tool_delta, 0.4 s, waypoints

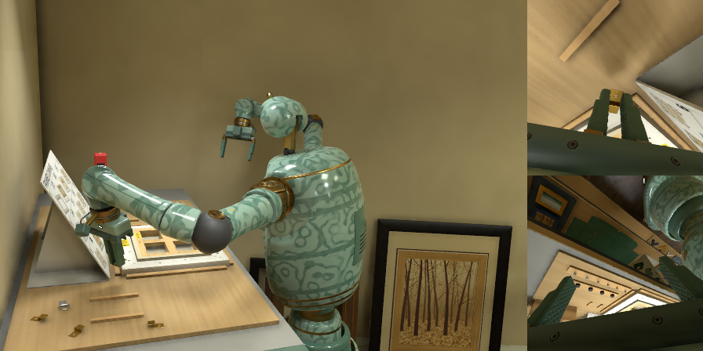R -94 368 1959, -13 92 -37, 94 0 -34, 110. L -338 490 1135, 13 97 19, -82 0 57, 15. Base. Camera 1450, 1 22 98, 100 -5 0

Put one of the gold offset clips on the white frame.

R500500500 L404576521513499552485 B500500500
